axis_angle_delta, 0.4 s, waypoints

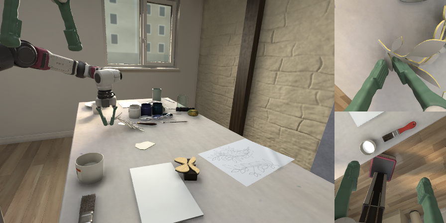R 527 3 366, 0 0 -100, 0 -100 0, 100. L 305 410 48, 4 3 -100, 82 57 5, 9. Camera 850 -233 346, -35 89 -28, 93 37 4

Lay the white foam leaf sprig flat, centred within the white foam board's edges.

right position: 0.0 -0.1 0.0
left position: 0.1 -0.1 6.6; rotation: -0.70 0.69 -0.15 0.1; gripper: 0.7
